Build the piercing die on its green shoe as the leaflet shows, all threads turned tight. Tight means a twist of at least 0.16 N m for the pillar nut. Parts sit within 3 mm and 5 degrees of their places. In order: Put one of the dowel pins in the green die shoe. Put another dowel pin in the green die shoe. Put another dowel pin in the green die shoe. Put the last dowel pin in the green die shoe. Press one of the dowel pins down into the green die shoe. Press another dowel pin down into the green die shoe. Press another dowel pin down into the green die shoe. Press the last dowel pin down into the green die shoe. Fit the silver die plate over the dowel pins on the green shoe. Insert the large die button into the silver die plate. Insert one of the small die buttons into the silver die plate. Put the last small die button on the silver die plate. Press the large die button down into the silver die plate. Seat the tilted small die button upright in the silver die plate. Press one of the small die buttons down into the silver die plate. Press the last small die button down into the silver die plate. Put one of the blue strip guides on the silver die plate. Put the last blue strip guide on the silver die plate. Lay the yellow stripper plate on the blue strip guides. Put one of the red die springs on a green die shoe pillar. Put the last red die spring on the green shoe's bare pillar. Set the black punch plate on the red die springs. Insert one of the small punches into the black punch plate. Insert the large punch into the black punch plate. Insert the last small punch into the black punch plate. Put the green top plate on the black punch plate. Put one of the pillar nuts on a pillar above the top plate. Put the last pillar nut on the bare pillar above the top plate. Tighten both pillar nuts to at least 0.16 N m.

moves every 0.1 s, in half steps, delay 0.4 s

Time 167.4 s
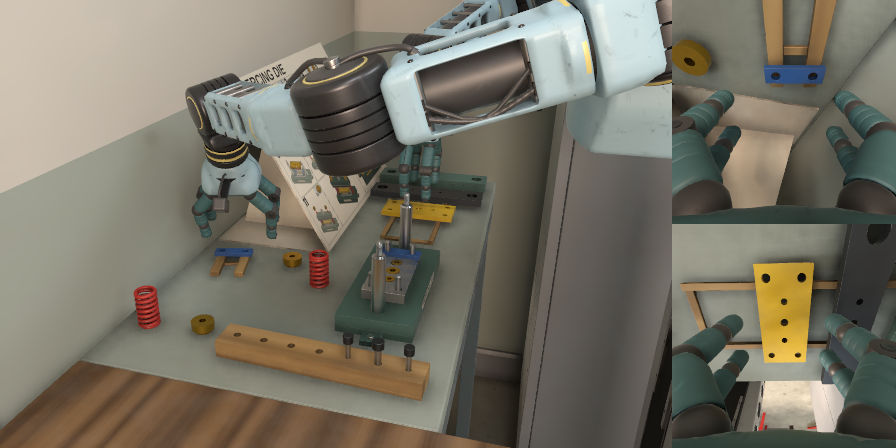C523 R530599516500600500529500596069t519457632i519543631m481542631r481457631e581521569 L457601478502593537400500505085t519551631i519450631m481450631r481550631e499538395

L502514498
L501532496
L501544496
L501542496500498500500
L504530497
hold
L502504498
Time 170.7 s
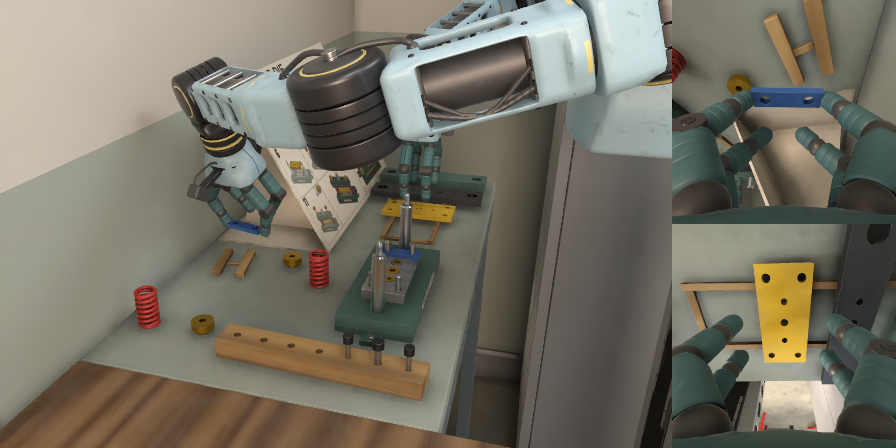C523 R530599516500600500529500596069t519457632i519543631m481542631r481457631e581521569 L464595471521593530418499557053t519537631i519468631m481481629r481519629e498536393

L580468431500634498500t500491499i500515497m500503499r500497499
L582472430498634498500
L582478430498634498500e494462477
L582484428498634498500i500514497m500499500e492444477
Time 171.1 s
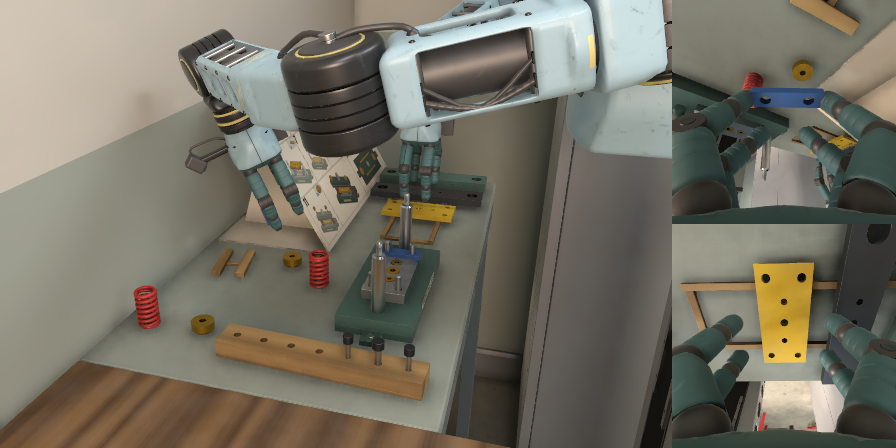C523 R530599516500600500529500596069t519457632i519543631m481542631r481457631e581521569 L476587460536593508479499598053t519537631i519468631m481479630r481522630e497532390

L584492426498634498500t500493500i500512498m500498501r500502501e494444475
L586502426498634498500t500494500i500511498m500497501r500503501e497444470
L584518428498632498500i500510499m500497501r500504501e500458474
L580538431498632498500t500492499i500512498m500499500r500501500
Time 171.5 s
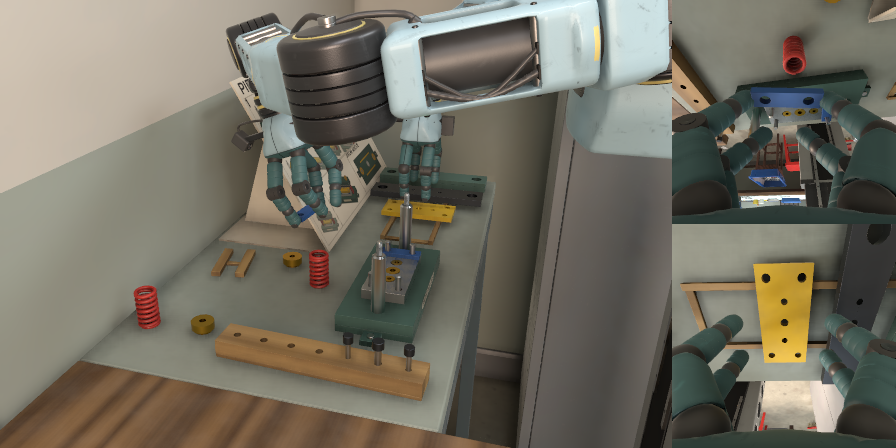C523 R530599516500600500529500596069t519457632i519543631m481542631r481457631e581521569 L489582448531593481552500585053t519537631i519468631m481481629r481520629e496528386

R502500498 L566556443498618498500t500491499i500514497m500503499r500497499
L546568460498592498500t500490499i500515497
L525560480498560498500
L511540490t500491499m500501500
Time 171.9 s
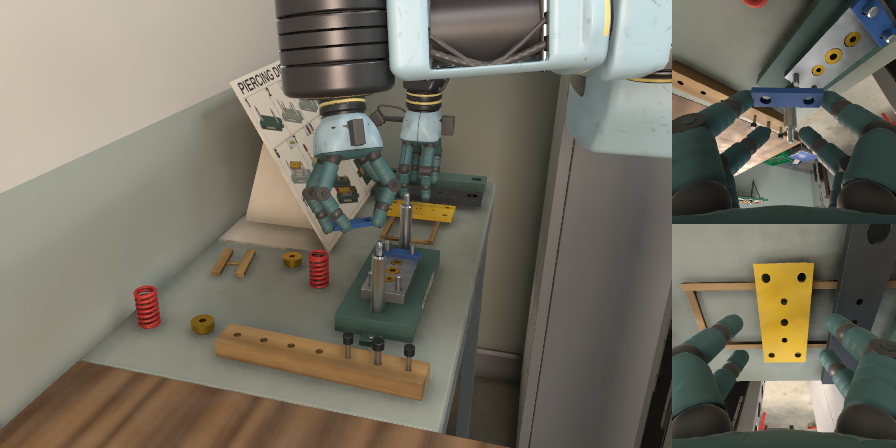C523 R530599516500600500529500596069t519457632i519543631m481542631r481457631e581521569 L502583436508593465597501526054t519537631i519468631m481479630r481522630e496519381

L504516497500512498500t500492499i500513497m500499500r500501500
Lt500493500i500512498m500497501r500503501
Lt500494500i500511498m500496501
Lm500497501
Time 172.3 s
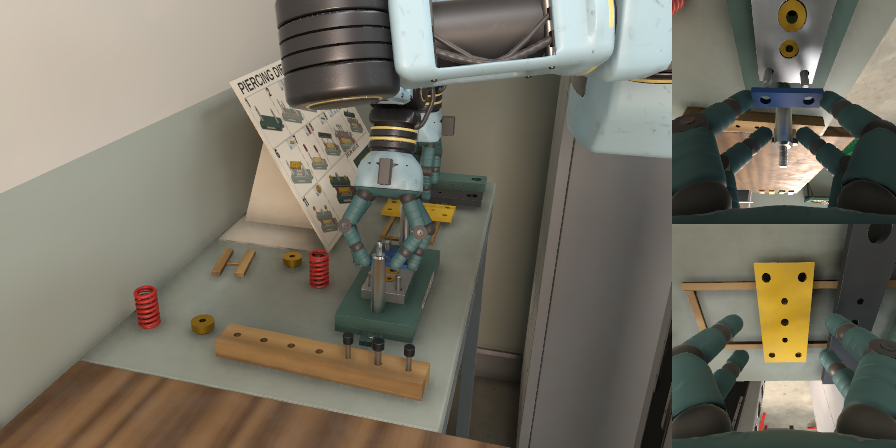C523 R530599516500600500529500596069t519457632i519543631m481542631r481457631e581521569 L509594430490593464597501475053t519537631i519468631m481481629r481520629e496520379

L502500498t500490499i500514497m500502499r500498499
L500502498i500515497m500504499r500497499
L498504498
L498504498
L500506498
